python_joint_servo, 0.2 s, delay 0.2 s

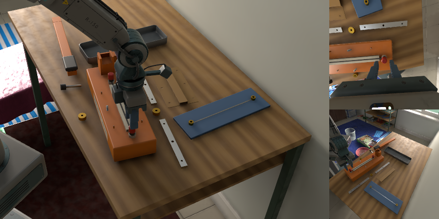R joints 52 15 9 123 -4 41 0, 346 -288 120, 0 -1 -100, -64 -77 0, 31. Torso joints 451. Base. Camera -327 -757 909, 64 36 -68, 52 -86 4
arm.servo_j([0.907, 0.259, 0.159, 2.150, -0.077, 0.724, 0.002])
arm.gripper.move(0.031)
torso.move(0.451)
base.move(0.000, 0.000, 0.000)

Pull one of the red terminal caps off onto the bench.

arm.servo_j([0.895, 0.310, 0.146, 2.174, -0.091, 0.648, 0.014])
